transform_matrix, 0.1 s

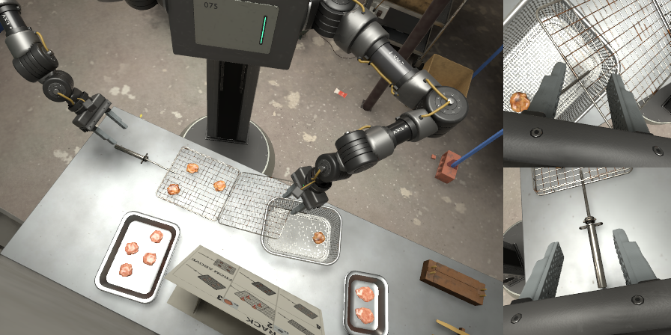R 336 -328 127, 22 67 -71, 95 -31 0, 53. L 514 224 163, 18 -33 -93, -89 -46 -1, 44. Base. Camera 876 32 1137, -43 6 -90, -8 99 11
right matrix: 0.218 0.950 0.222 0.336 0.676 -0.311 0.668 -0.328 0.704 0.004 -0.710 0.127; gripper: 0.053
left matrix: 0.421 -0.889 0.181 0.514 -0.827 -0.458 -0.328 0.224 0.374 -0.012 -0.927 0.163; gripper: 0.044
base: 0.000 0.000 0.000

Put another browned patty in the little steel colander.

right matrix: 0.218 0.950 0.222 0.336 0.675 -0.311 0.669 -0.328 0.705 0.004 -0.710 0.127
left matrix: 0.421 -0.881 0.218 0.489 -0.792 -0.474 -0.384 0.167 0.442 -0.011 -0.897 0.152
